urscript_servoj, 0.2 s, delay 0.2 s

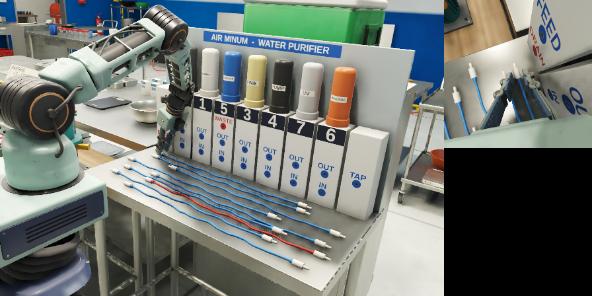R joints 2 65 31 74 -8 34 -70, 638 284 38, 10 42 -90, 99 -8 7, 24. Torso joints 439. Base. Camera -316 -682 563, 76 55 -36, 60 -80 5
servoj([0.0401, 1.1351, 0.5477, 1.2944, -0.1430, 0.5911, -1.2254])
rq_move(210)
set_torso([0.439])
set_base([0.000, 0.000, 0.0000])

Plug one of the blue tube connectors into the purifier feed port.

servoj([0.0292, 1.1642, 0.5415, 1.2817, -0.1475, 0.5734, -1.2266])
